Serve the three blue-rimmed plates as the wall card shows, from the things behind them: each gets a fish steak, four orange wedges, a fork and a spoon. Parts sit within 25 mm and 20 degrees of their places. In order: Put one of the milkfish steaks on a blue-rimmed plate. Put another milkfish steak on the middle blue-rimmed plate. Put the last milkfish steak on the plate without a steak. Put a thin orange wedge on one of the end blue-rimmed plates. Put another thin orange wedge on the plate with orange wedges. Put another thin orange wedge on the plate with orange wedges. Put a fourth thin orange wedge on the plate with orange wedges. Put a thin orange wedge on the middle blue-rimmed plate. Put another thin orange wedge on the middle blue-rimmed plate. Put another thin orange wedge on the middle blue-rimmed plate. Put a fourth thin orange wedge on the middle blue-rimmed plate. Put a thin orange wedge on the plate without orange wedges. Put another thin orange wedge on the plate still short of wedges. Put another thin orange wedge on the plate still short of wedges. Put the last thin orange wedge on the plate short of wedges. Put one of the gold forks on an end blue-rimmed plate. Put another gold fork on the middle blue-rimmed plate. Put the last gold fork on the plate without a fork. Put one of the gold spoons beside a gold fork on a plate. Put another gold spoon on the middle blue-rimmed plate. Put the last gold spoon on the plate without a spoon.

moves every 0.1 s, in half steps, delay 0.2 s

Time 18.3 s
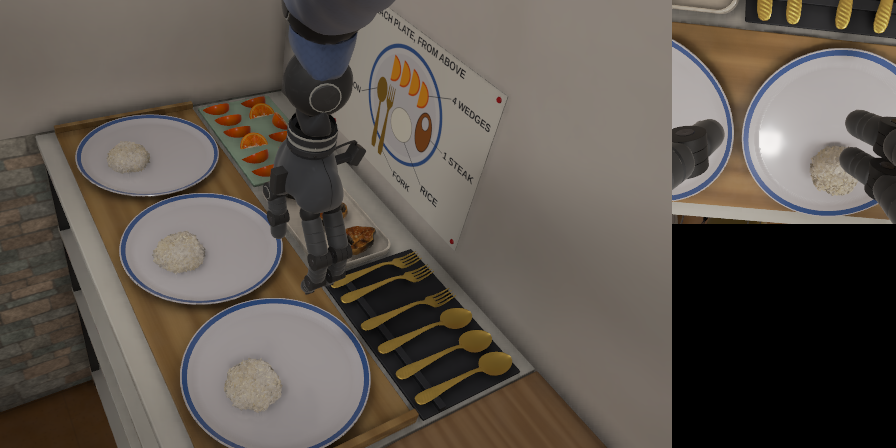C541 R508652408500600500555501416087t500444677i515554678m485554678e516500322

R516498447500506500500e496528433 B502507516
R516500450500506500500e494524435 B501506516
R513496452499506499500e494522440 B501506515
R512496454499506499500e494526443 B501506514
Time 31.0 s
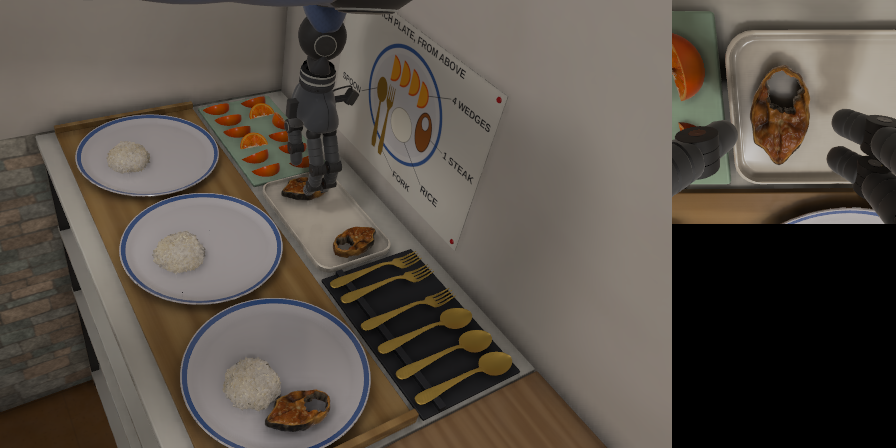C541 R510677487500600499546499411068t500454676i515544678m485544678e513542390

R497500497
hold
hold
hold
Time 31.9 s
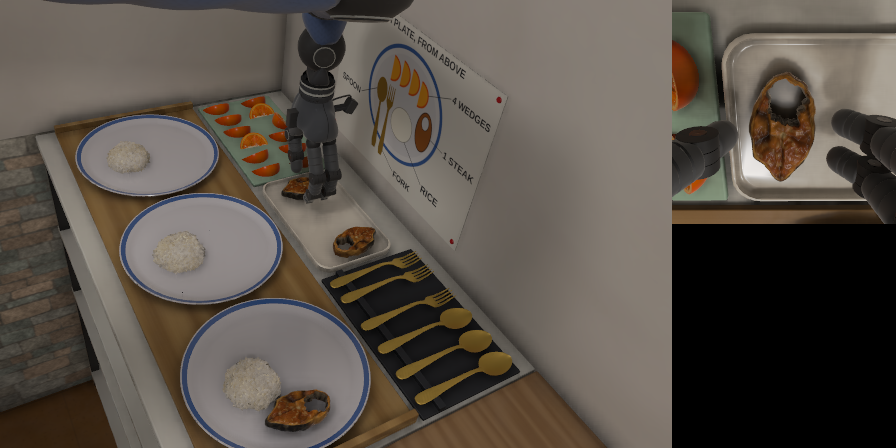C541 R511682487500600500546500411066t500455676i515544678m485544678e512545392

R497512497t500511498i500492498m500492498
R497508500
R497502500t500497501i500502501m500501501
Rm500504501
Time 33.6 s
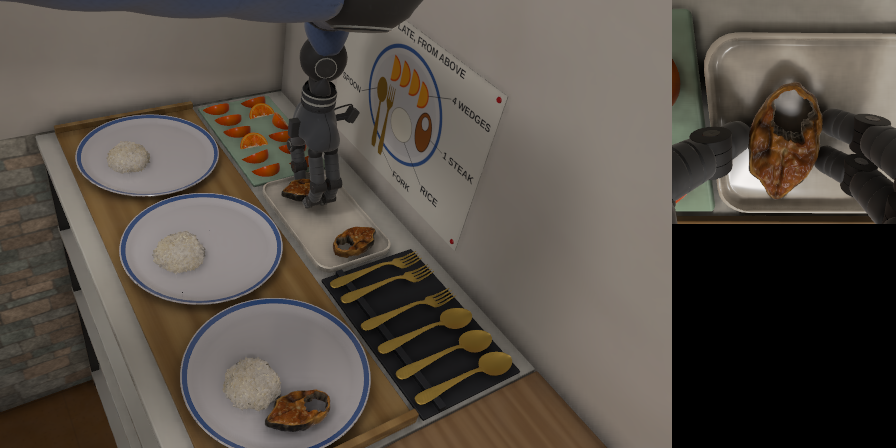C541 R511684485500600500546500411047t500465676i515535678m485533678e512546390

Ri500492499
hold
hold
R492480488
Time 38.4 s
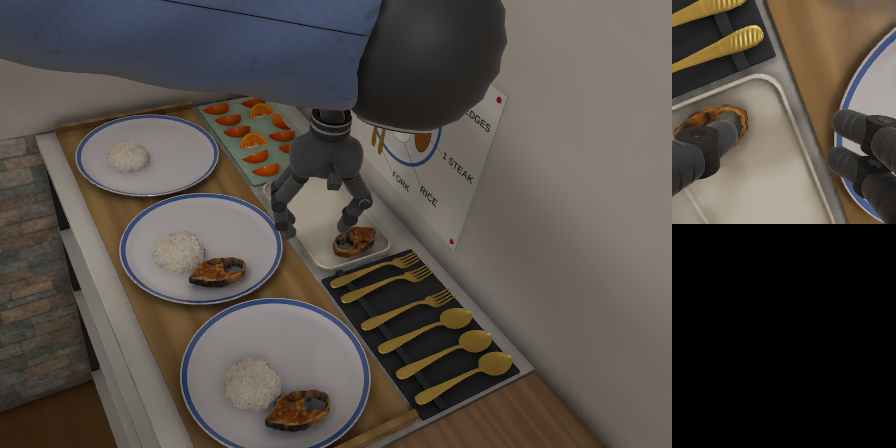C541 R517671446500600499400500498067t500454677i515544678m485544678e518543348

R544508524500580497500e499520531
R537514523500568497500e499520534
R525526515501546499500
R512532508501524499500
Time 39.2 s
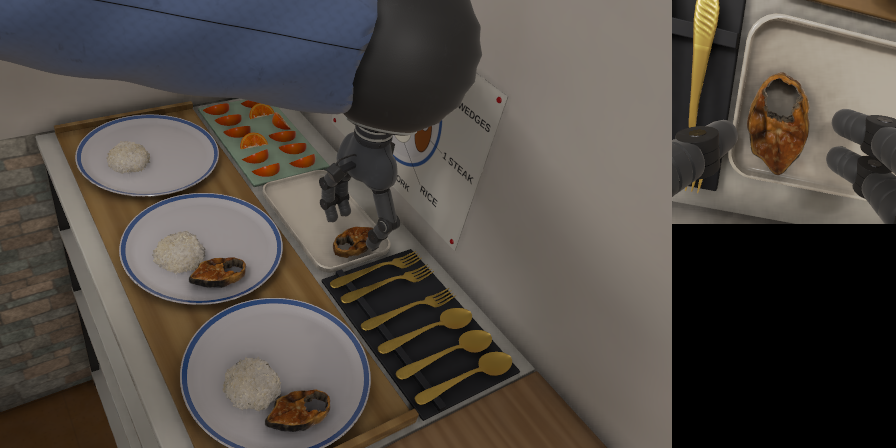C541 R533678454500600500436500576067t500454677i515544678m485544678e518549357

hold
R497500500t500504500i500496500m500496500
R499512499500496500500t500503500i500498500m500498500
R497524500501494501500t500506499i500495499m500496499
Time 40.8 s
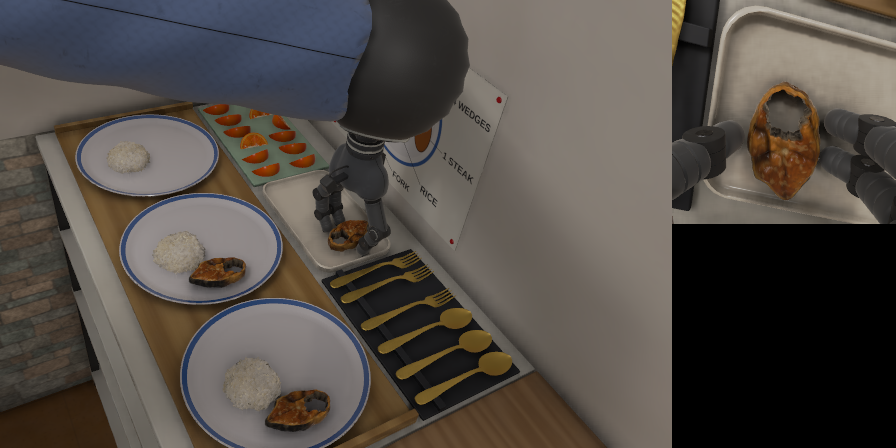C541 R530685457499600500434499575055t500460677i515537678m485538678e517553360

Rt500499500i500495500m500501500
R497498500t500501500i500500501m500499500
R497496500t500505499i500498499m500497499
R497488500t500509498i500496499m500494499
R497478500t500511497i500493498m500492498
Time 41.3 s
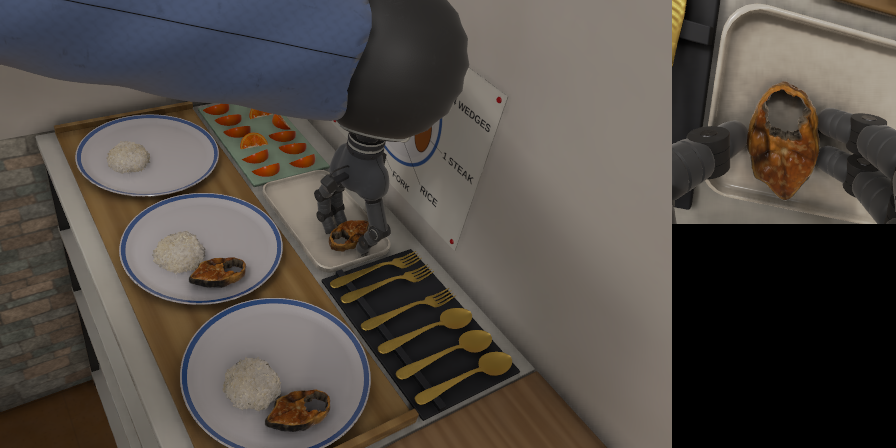C541 R531685457499600500434500575050t500462677i515533678m485536678e517553360

R497464500
R496456498t500510498i500492498m500491498e502480496
R496468498
R497486500m500492499
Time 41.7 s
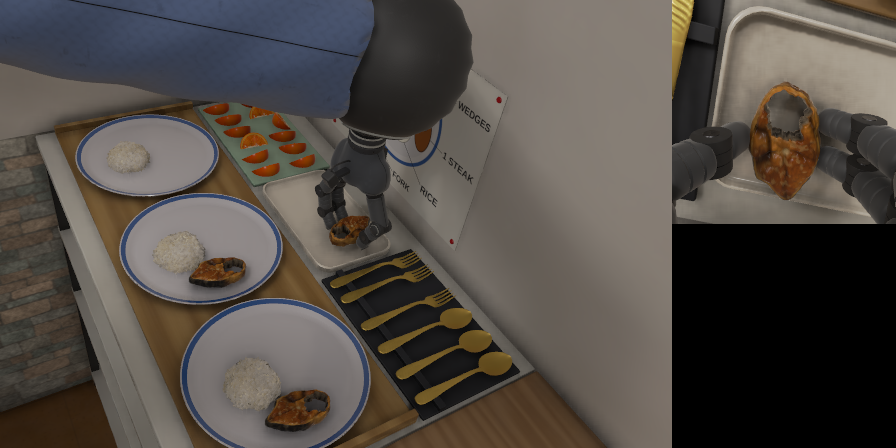C541 R531682457500600500434500575046t500465676i515533678m485535678e517551359

Rt500509498
hold
R497494500500498500500
R489480502500492500500
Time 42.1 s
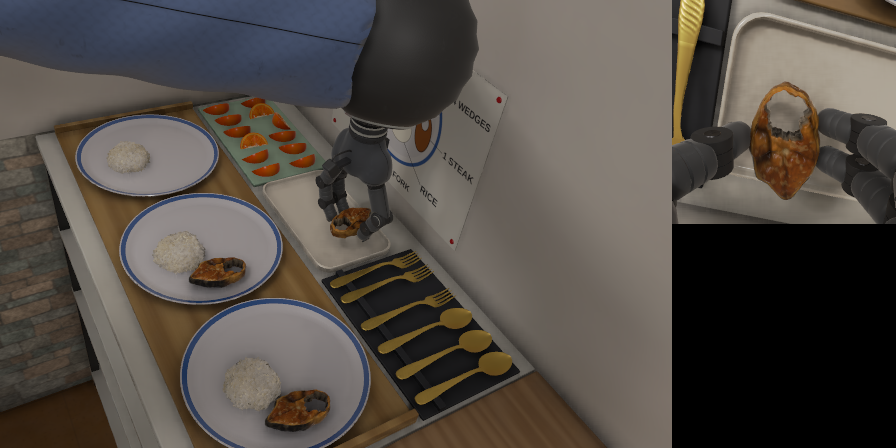C541 R531678457499600500434499575046t500465676i515533678m485535678e518549359

R476466506500480500500
R450464514499458499500
R424472521499434499500
R408482528500420500500e499488534
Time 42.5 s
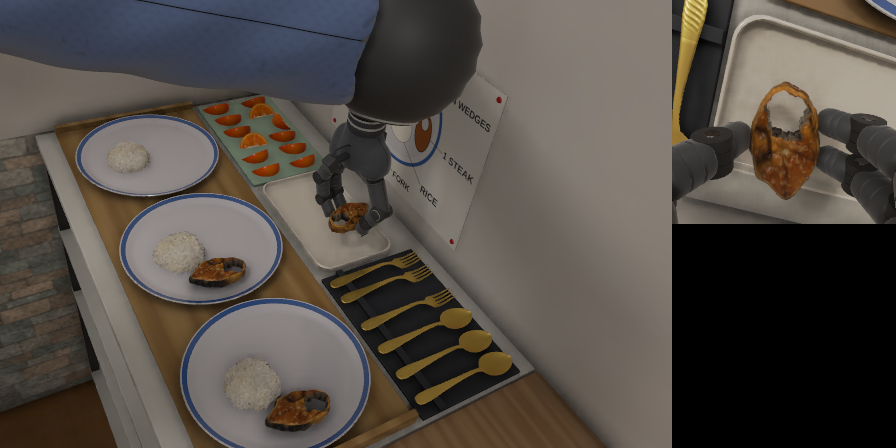C541 R529675458499600500428499570046t500465676i515533678m485535678e518548358

R403492530499414501500e497486541
R403496530500414500500
R400496530500412500500
R400496527499412501500
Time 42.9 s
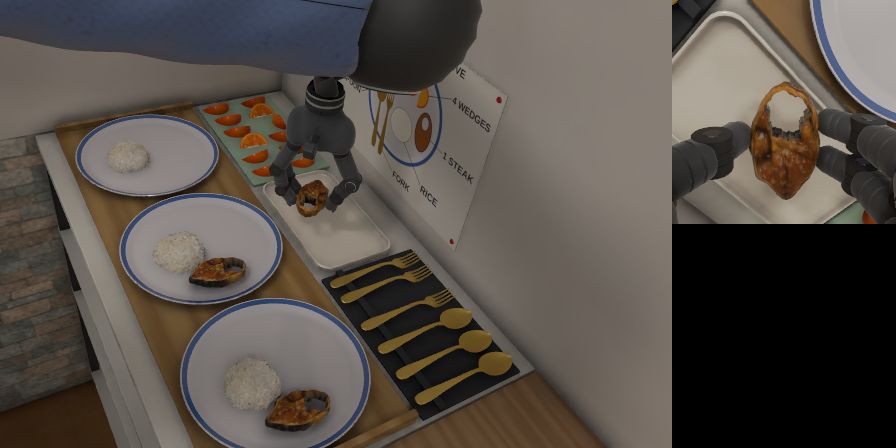C541 R511671463500600500402500520046t500465676i515533678m485535678e518544365

R400496530499412501500e491494558
R400496530500412503500e489490559
R400496530500412503500e486492565
R400498527500412500500e485496563
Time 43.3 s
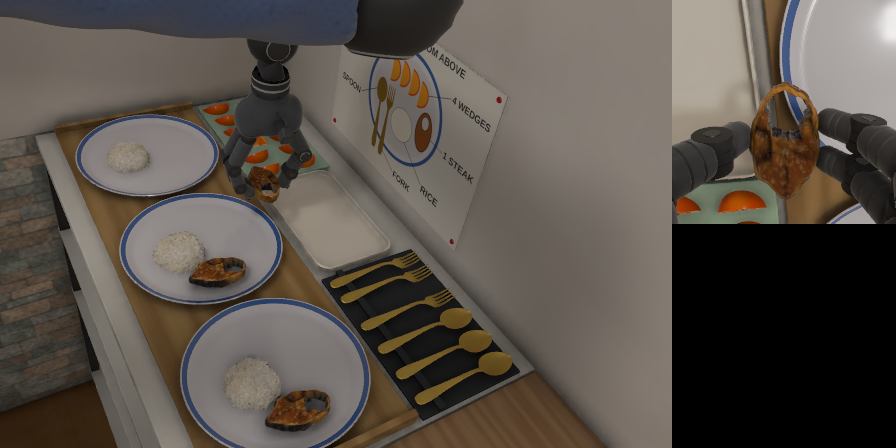C541 R489671470501600499411500455046t500465676i515533678m485535678e516543376

R401496529500412500500e482498566
R401496529499412501500e479492571
R401498529499414501500
R406504527501418501500
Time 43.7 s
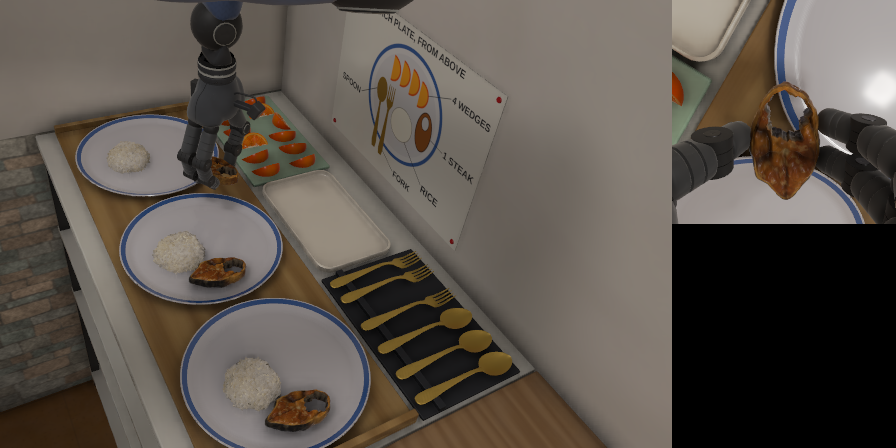C541 R468671477501600499459500409046t500465676i515533678m485535678e512541391

R415512526501426501500
R431530517500440500500
R449542512500456500500e477524546
R470544506500476500500e485526528
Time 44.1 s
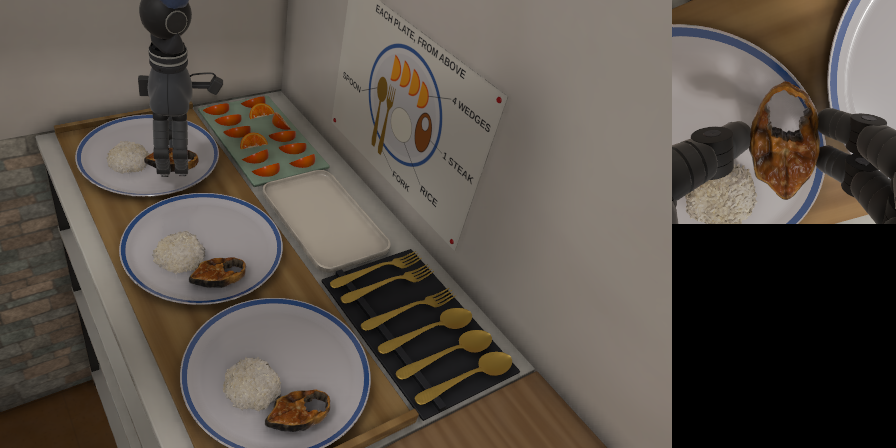C541 R448673483501600500520500402046t500465676i515533678m485535678e507540407

R489536502501492501500e494522508
R497520500501498501500
hold
hold
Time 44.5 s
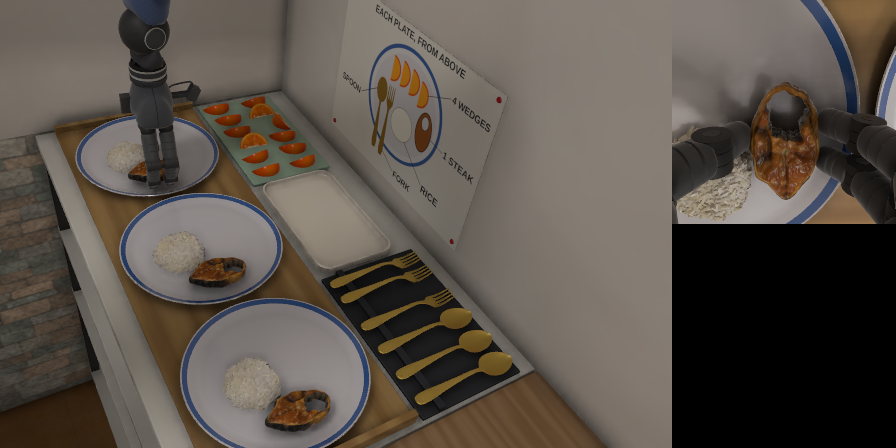C541 R441683485501600499540499409046t500465676i515533678m485535678e503545415

Rt500506499i500495499m500494499
R497496500t500502500i500498500m500498500
Rt500499500i500501500m500501500
Rt500498500i500502500m500502500
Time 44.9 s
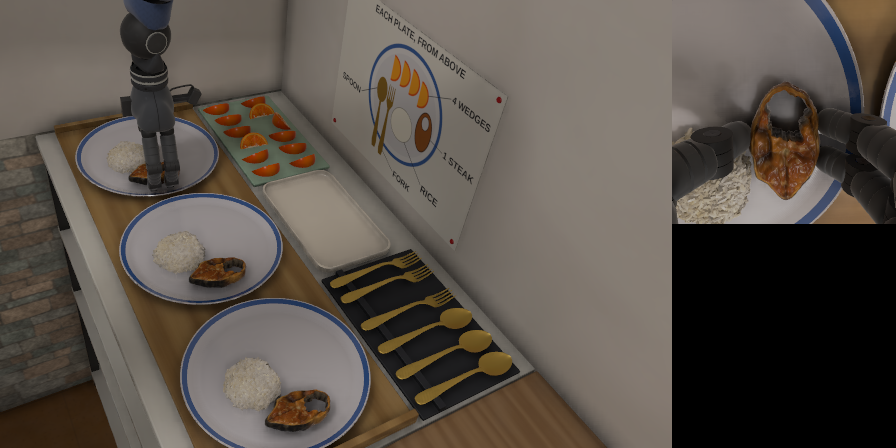C541 R441683485500600500541500409046t500465676i515533678m485535678e503545415

R496494498t500497500i500503500m500503500
R496492498t500496500i500504500m500504500
R497480500t500496500i500505500
R497466500
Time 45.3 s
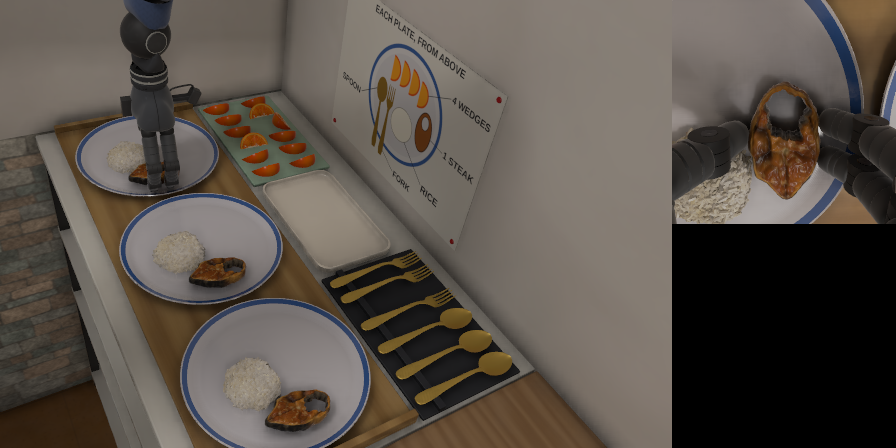C541 R441683485500600500541500409051t500462677i515535678m485537678e503545414

R497458500
R497462500
R499476499i500501500
R499490499
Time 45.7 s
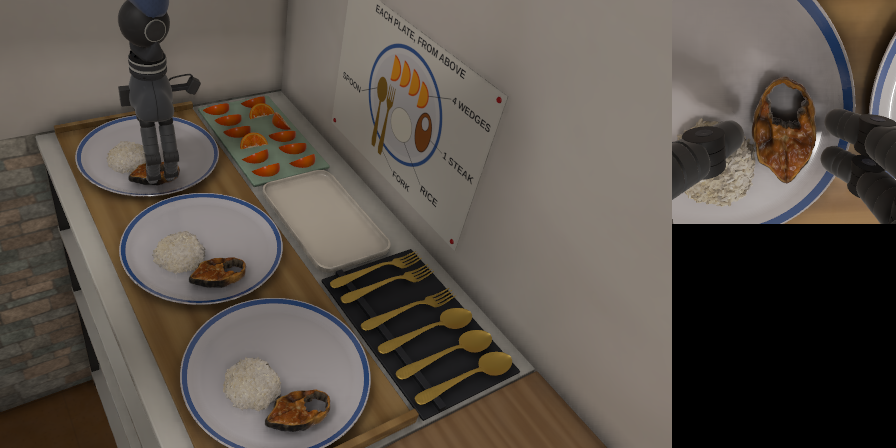C541 R441677485500600500541500409058t500459677i515539678m485540678e504542413

hold
hold
R503488500500510500500t500504500i500496500m500496500
R511480503500524500500t500512500i500488500m500488500
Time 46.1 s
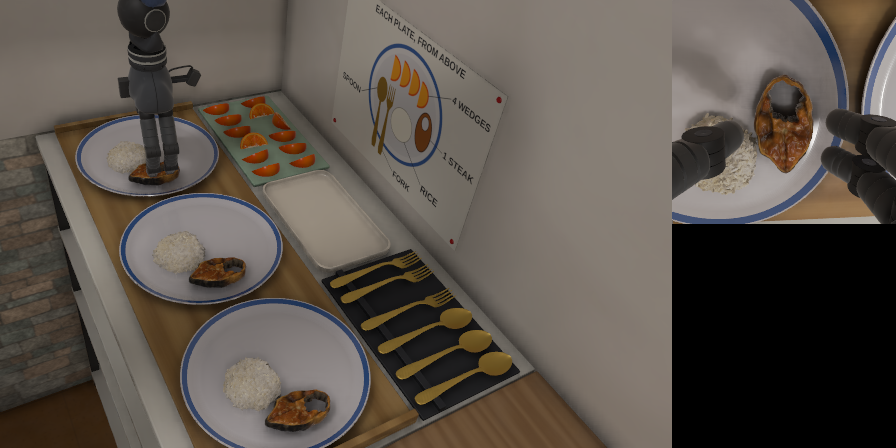C541 R441674485500600500541500409059t500459677i515540678m485540678e504540413

R527482508503548500500t500512500m500488500
R539492513503572500500t500512500i500488500m500488500e514508471
R549496515503588500500t500503499i500498499m500497499
R553496516504594499500t500502500i500498500m500497500
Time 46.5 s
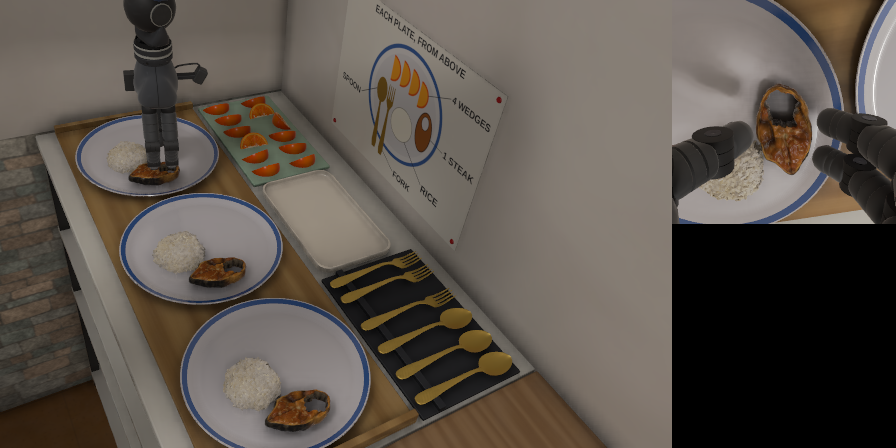C541 R445671486500600501522501402040t500468677i515531678m485531678e505540410

R553496516503596497500t500502500i500499500m500498500
R553498516503596497500t500506499i500495500m500495499e506516483
R552498518503596497500t500501500i500501500m500499500e505512487
R553496516503596494500t500503499i500497499m500497499
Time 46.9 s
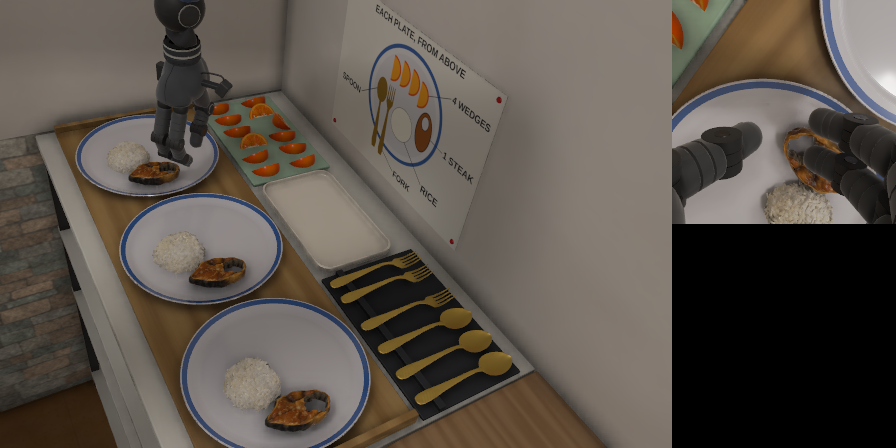C541 R457671489501600502454503411031t500473676i515527678m485526678e508543404

R553496516503596494500t500498501i500500501m500501501
R552498518502596496500t500499501
R552498518502596496500i500500501e494494517
R552496518500596494500e491482525
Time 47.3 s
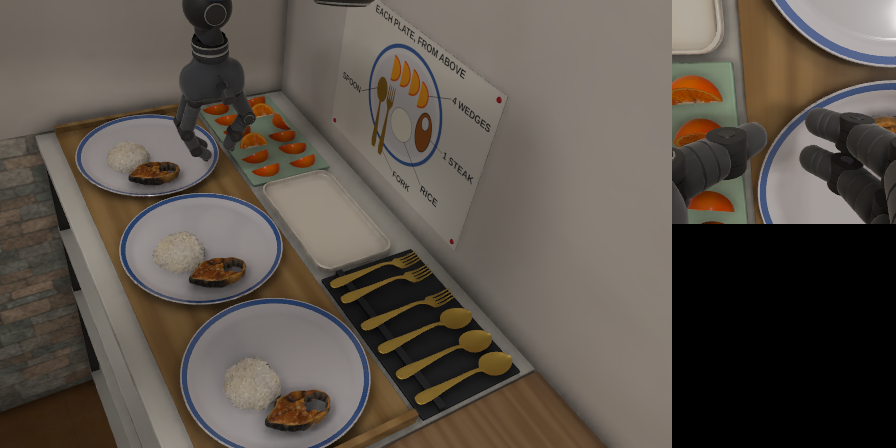C541 R469671493505600502407506465025t500476676i515524677m485523678e508546402

R552494518499594496500e489478529
R552500515499592496500e487484533
R549504515499586496500e489504526
R542512513499576496500e486500532
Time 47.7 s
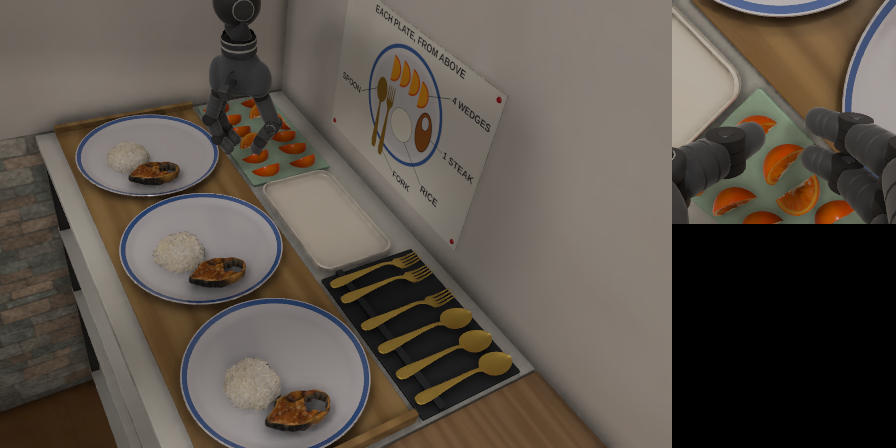C541 R481671497507600497407508536027t500475677i515525678m485524678e507544406

R528526507497552497500e485500531
R514530506500528497500
R501522501501512499500
R499504499
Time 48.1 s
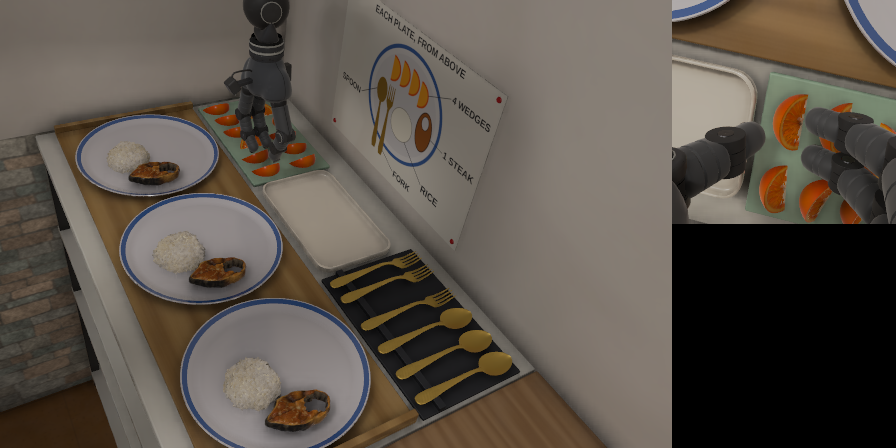C541 R491675500506599491440511579027t500475677i515525678m485524678e504542412

hold
hold
R500510500t500505500i500495500m500495500
R503524500i500494500m500494500
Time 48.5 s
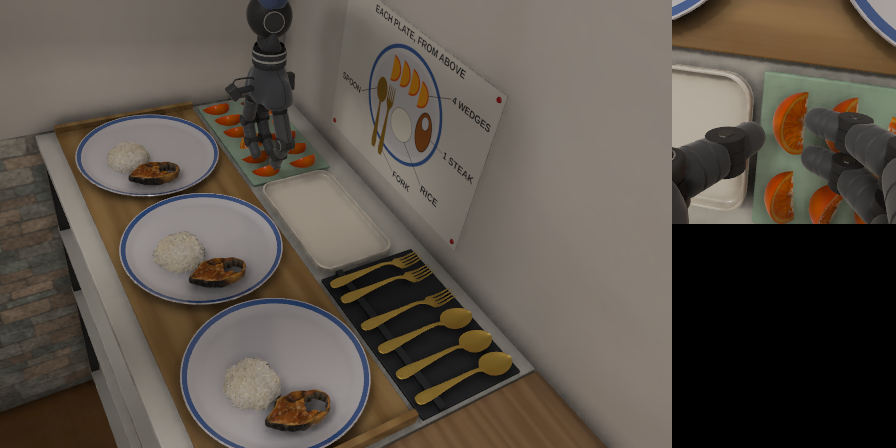C541 R491678500506599491444510582027t500475677i515525678m485524678e504544412

R501524499t500506500i500494500m500494500
R499514499t500506500i500494500m500494500
R496506498t500505500i500494500m500494500
R496500498t500506500i500494500m500494500
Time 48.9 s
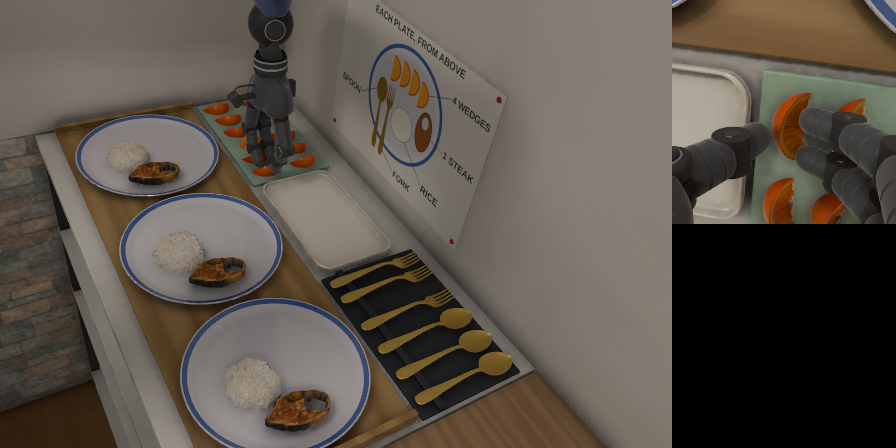C541 R492682500506599491444510582017t500479677i515519678m485519678e503547413

Rt500503499i500498499m500498499
R497500497499498499500t500504498i500498498m500498498
R497500494499492499500i500498498
R496498493500482500500
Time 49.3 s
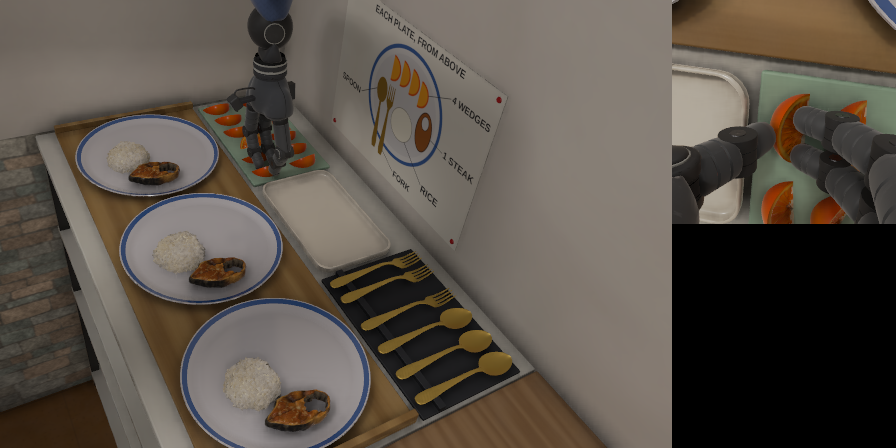C541 R492683500506599492444510582011t500482678i515516679m485516679e503548413

R495498488500464500500
R492500486500448500500e505488493
R492500486500434500500e505480493
R489498488500422500500e505478493
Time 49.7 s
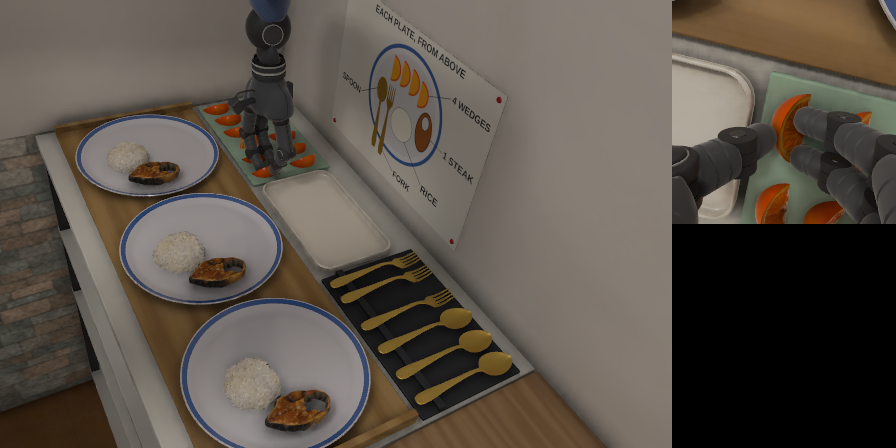C541 R492683499507599492432510573011t500483677i515516678m485516678e504546412

R488498492499418499500e503482494
R486498494499418499500e503484494
R486500497500420500500e501478499
R483500499500422500500
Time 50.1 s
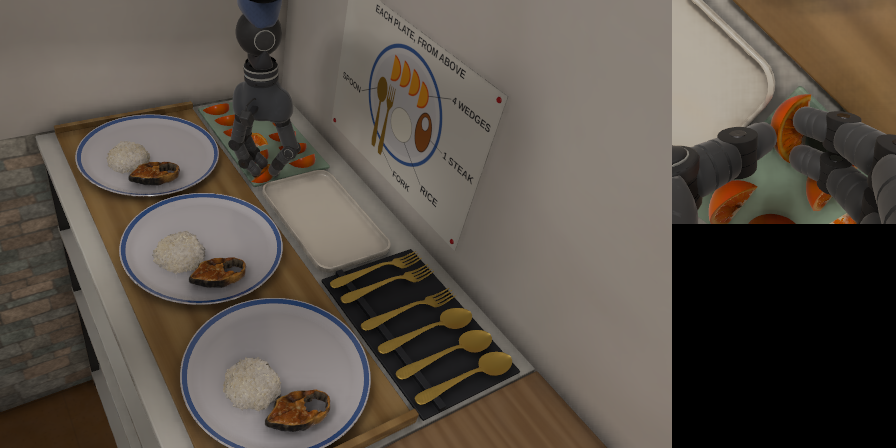C541 R490683497510599497404511526010t500483677i515516678m485515677e505541410

R483498502500428500500
R481500504500440500500
R484500504500458500500
R487498504501474501500
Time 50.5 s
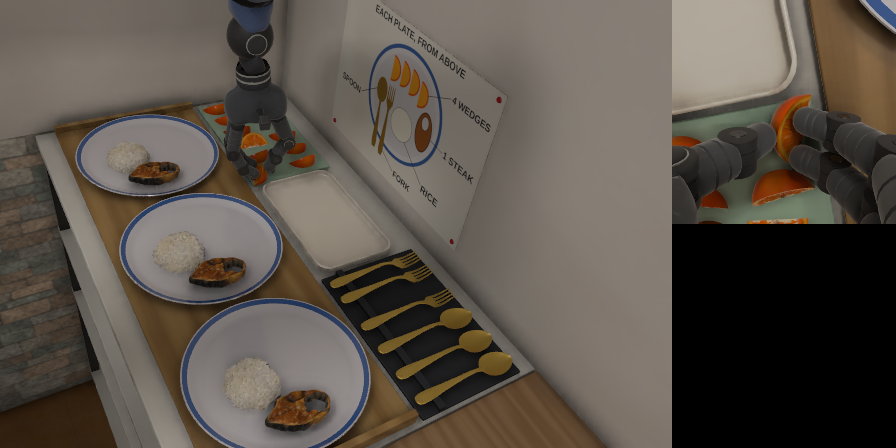C541 R487683497510599503406511469010t500483677i515516678m485515677e505536410

R491498502501488501500
hold
Re506534489
Re506534489
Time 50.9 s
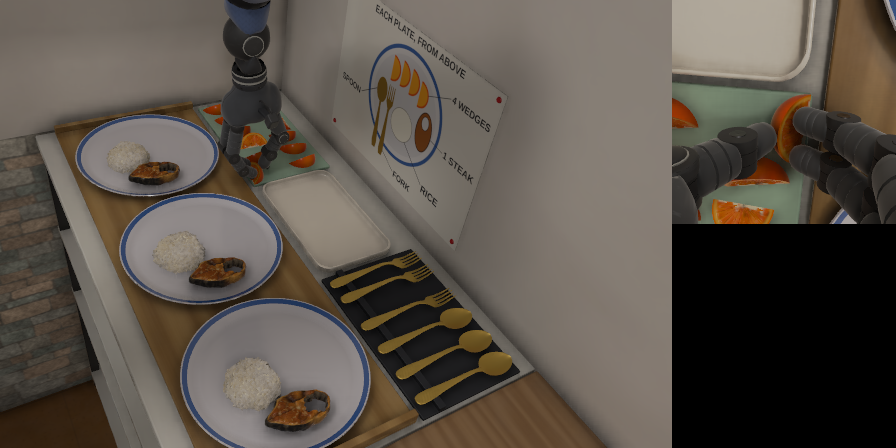C541 R485683498509599505415510449010t500483677i515516678m485515677e506535409

Re505530490
hold
hold
R493502498503502494500t500502499
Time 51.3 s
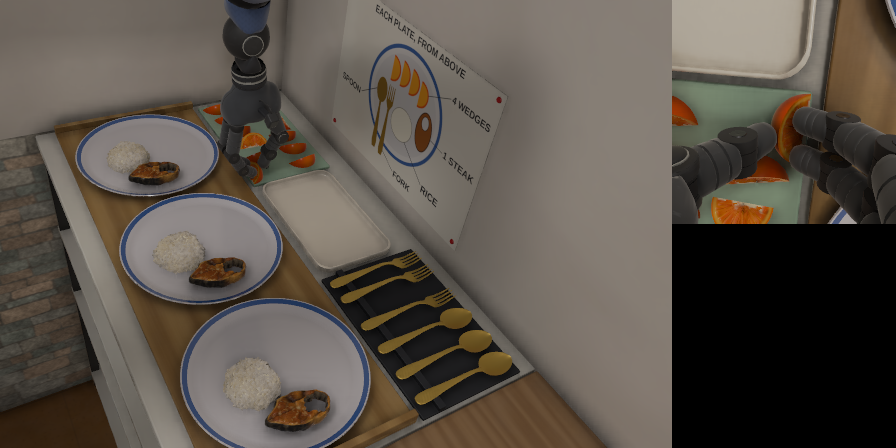C541 R485683498509599505415510448010t500483677i515515677m485515677e506537408

R489502494506502489500t500500499i500501500m500501500
R488504492506502486500t500495500i500506501m500506501
R488506492508502488500t500493500i500509501m500509501
R490504495506502492500t500493500m500508501
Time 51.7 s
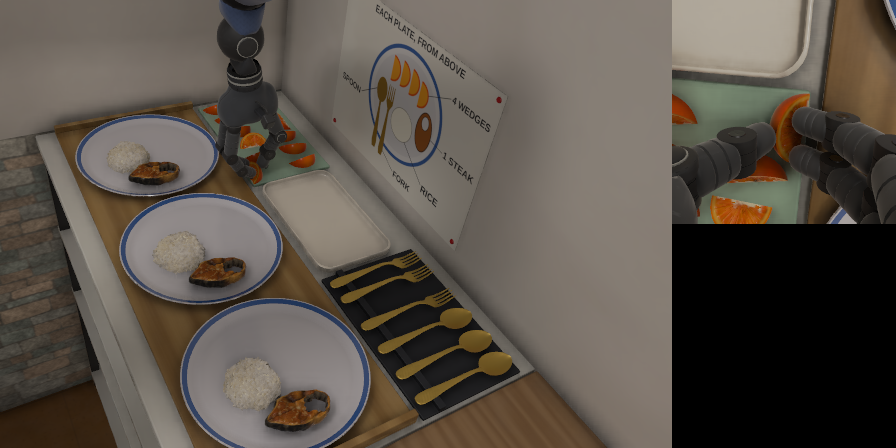C541 R484683497512599507415514449011t500482677i515515677m485515677e506538407

Rt500495500i500505500m500506500
Rt500498500i500506501m500506501
Ri500506501m500506501
Rt500504500i500499501m500500501
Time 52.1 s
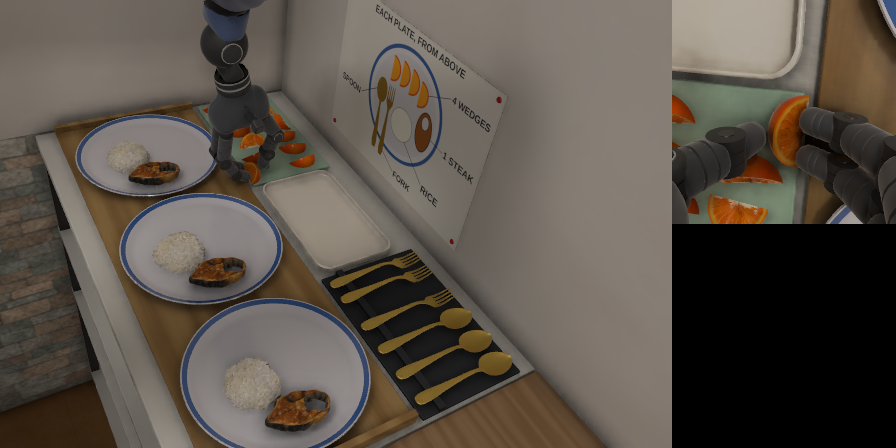C541 R483684497518598511416521450024t500474677i515520677m485521677e506539407

Rt500505500i500497501m500498501
R496500501t500505500m500497501
Rt500505500i500496501m500497501
Rt500505500i500496500m500496500
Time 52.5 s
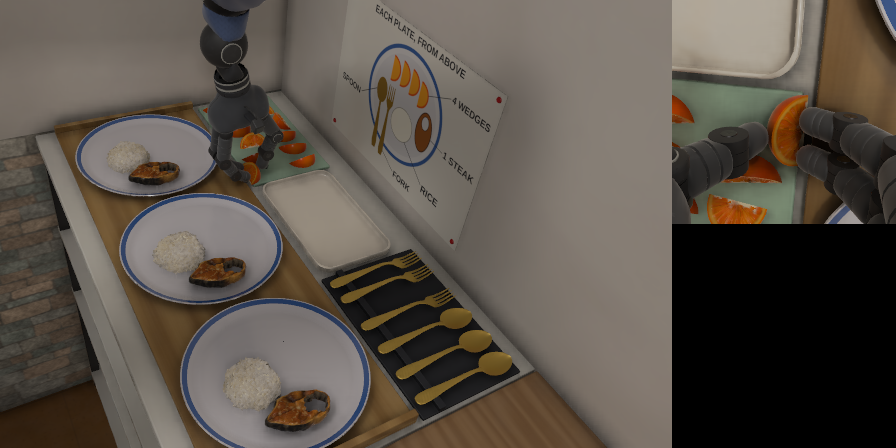C541 R483684497518598511416521450020t500478677i515520678m485520678e506539407

Rt500499500i500499500m500495500
R499498501t500503499i500498499m500498499
R499490501t500506498i500497499m500497499
R499480501m500499499
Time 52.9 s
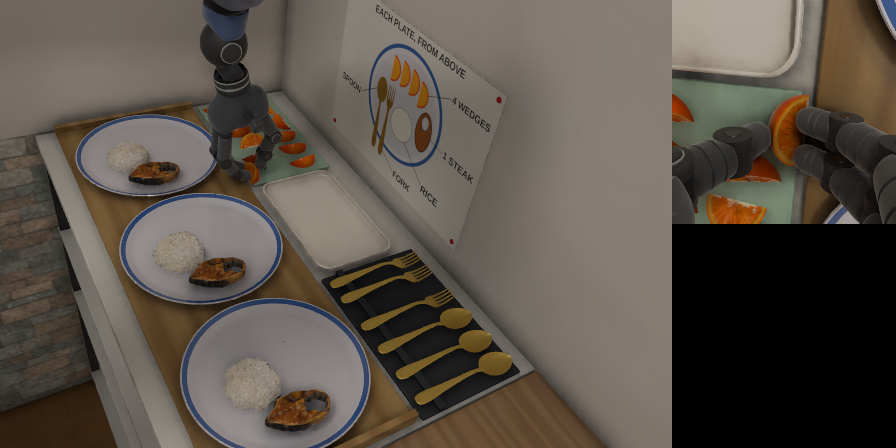C541 R483684497518598511416521450017t500478677i515518678m485518678e506539408

R497466500t500506498i500496499m500497499
R497456497m500496498
R497468497i500495498
R497488500
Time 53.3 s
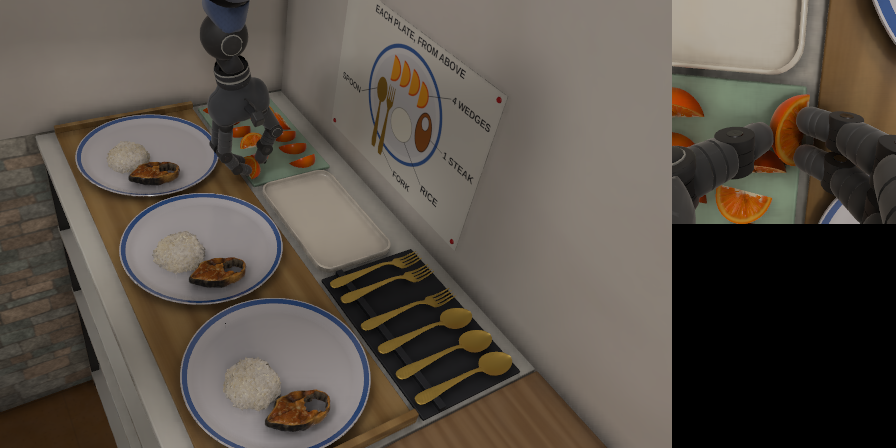C541 R483679497518598511416521451015t500481677i515518678m485519678e507537407

hold
hold
R502482487500504500500
R508468468500512500500e511482474
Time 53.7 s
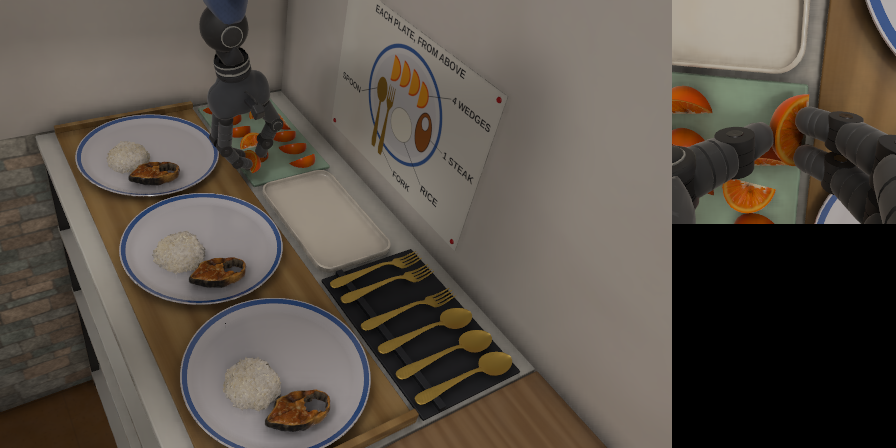C541 R483677497518598511416521451015t500481677i515518678m485519678e507535406

R521468434500524500500e519482453
R533476404500536500500
R541488383500544500500
R544492377497548500500
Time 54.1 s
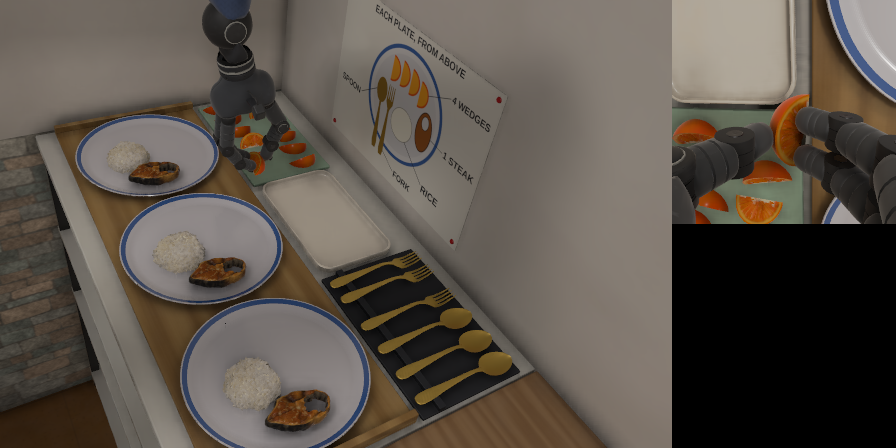C541 R487672487520598509410521462015t500481677i515518678m485519678e510531399

R543498376497548500500e522504409
R543498376499550499500e519504400
R543498373499550499500
R545496374499550501500
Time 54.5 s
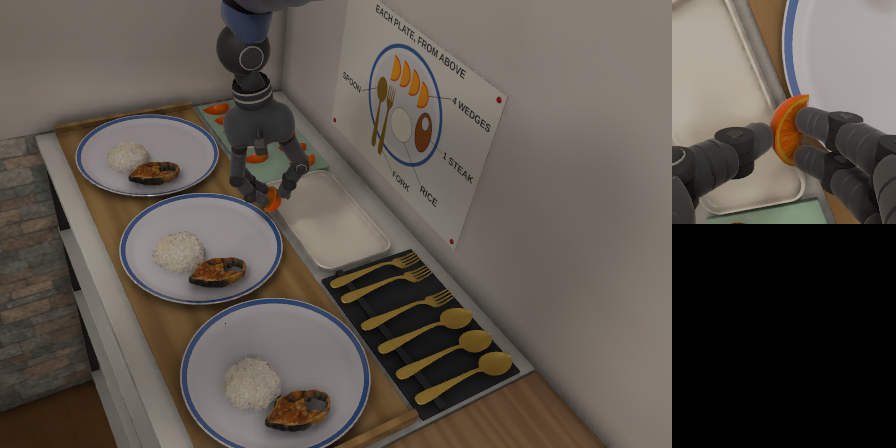C541 R497671460521598501402521496015t500481677i515518678m485519678e516531378

R546498373499550501500e507506390
R546496373499548501500e501500390
R545496374497548500500e496506387
R545496374499550499500e492514385
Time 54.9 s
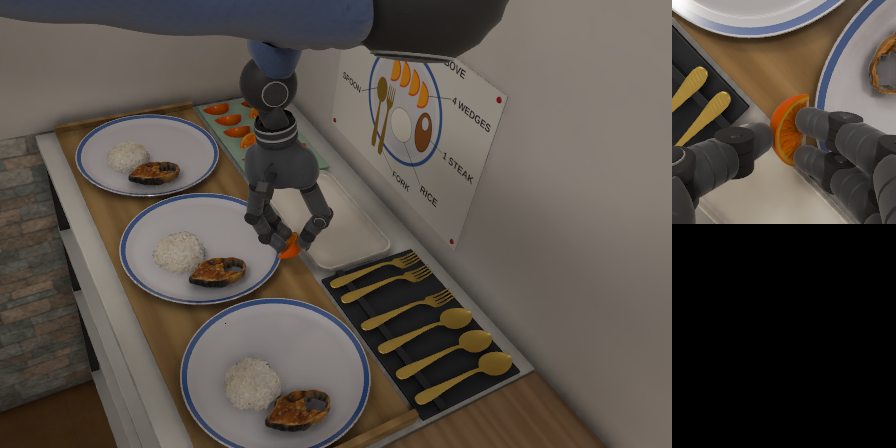C541 R507671432519598494408520533015t500481677i515518678m485519678e518533352

R545496374499550499500e485512383
R545498374499548499500e480512387
R541504383499544499500e479514397
R538510394500542500500e475514408
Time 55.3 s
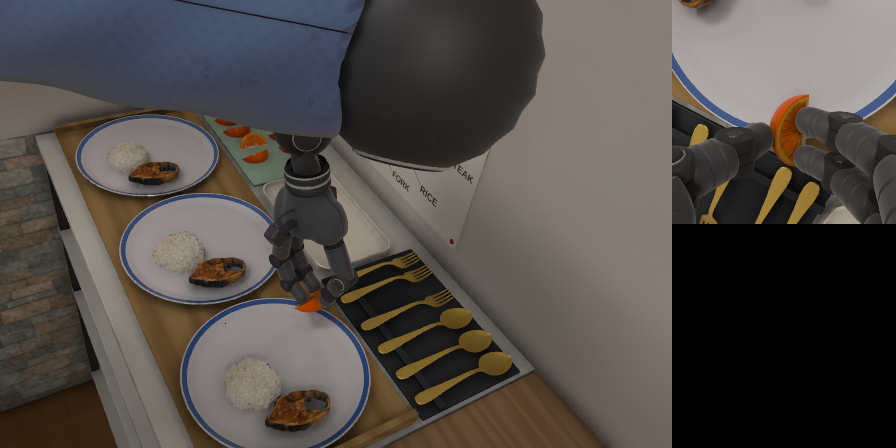C541 R517671404516598487426520564015t500481677i515517678m485519678e516534326

R530524412499534501500
R522536433497526500500
R513540464499514499500
R503536486
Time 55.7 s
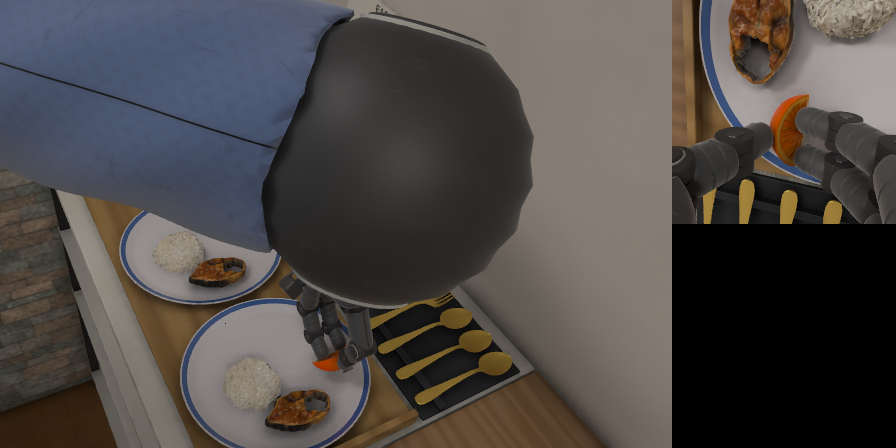C541 R525676382510598483447520583015t500481677i515517678m485519678e511537306

R497520497e500514503
R497504500e499512499
hold
hold
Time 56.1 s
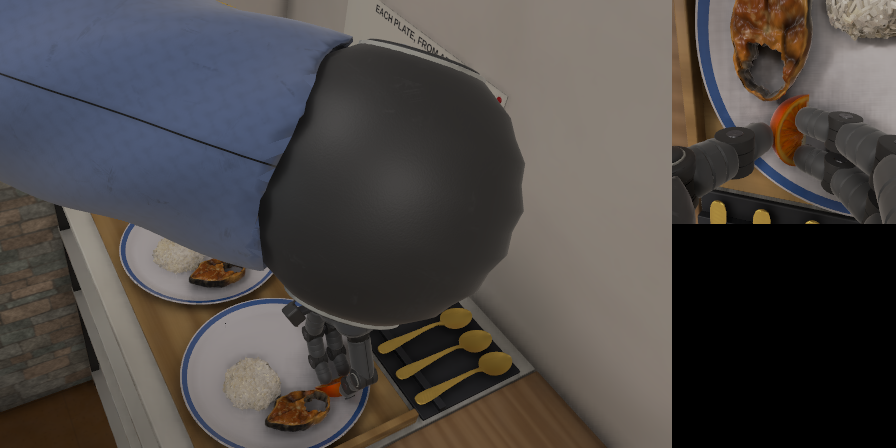C541 R526682379510598482451521585015t500481677i515517678m485519678e511540305

hold
R497496500500502500500
Rt500502499i500498499m500498499
R496494501t500499500i500499500m500499500
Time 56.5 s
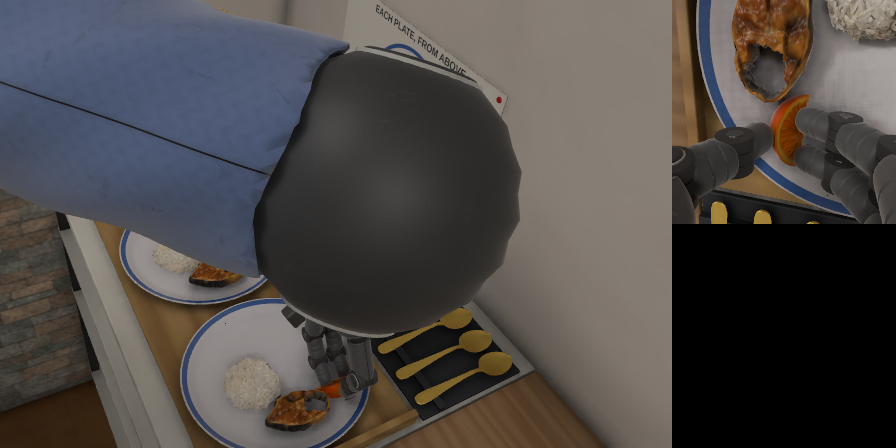C541 R526682379510598482451521585015t500481677i515517678m485519678e511540304

Rt500499500i500502500m500502500
Rt500498500i500503500m500503500
Rt500496500i500505500m500505500
Rt500495500i500505500
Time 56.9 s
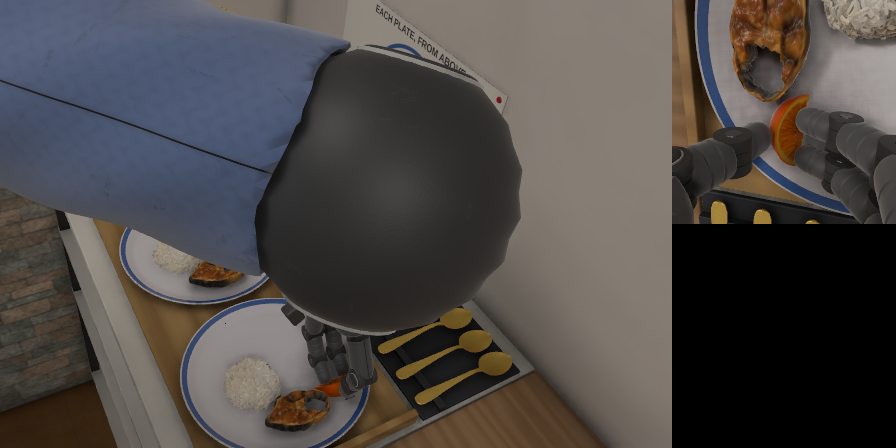C541 R526682379510598482451521585017t500479677i515518678m485520678e511540304

hold
hold
R497478503
R494458511
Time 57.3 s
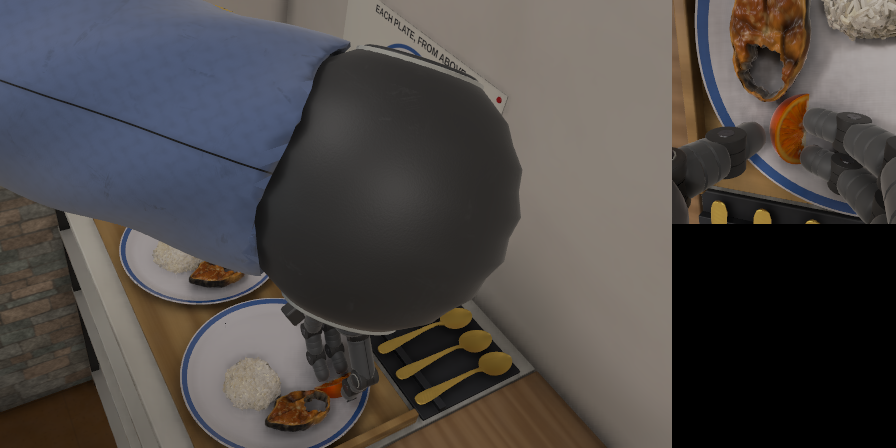C541 R526682379510598482451521585026t500475677i515523678m485524678e511540304

R483450540500498500500
R473454574500496500500
R466466605501494501500
R461482617501494501500e528490607
